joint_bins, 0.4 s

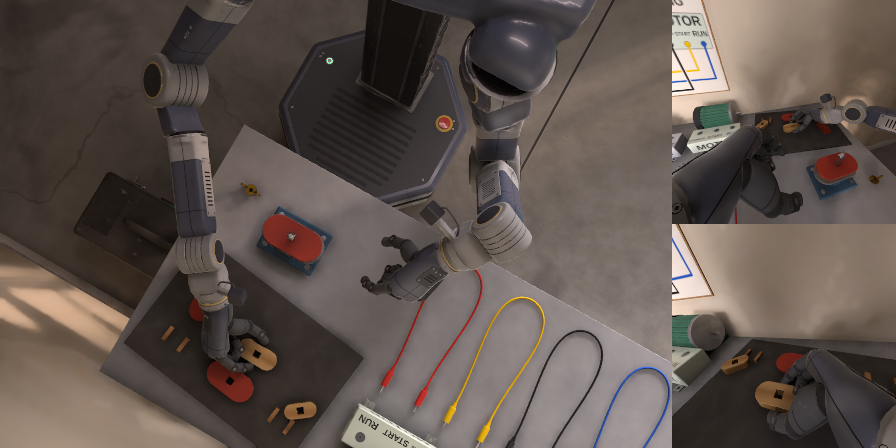R joints 9 51 -63 53 56 -29 45, 655 80 22, 1 72 -70, 100 -1 0, 25, tips 15 18 125, 15 71 125, 6 43 74, -10 40 66, -21 39 59. L joints 50 24 -24 126 56 -106 25, 405 194 191, 1 -59 -81, -100 -2 0, 37, tips 15 -11 125, 15 -83 126, 6 -44 74, -10 -40 66, -21 -40 59. Torso joints 597. Base. Camera 495 170 1440, -9 -5 -99, -49 87 0

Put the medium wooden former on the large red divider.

128 128 128 128 128 128 128 14 128 136 127 129 121 127 128 128 128 128 128 127 128 128 128 128 128 128 128 128 128 128 99 128 128 128 128 128 128 128 128 128 128 128 128 128 128 128 128 128 128 128
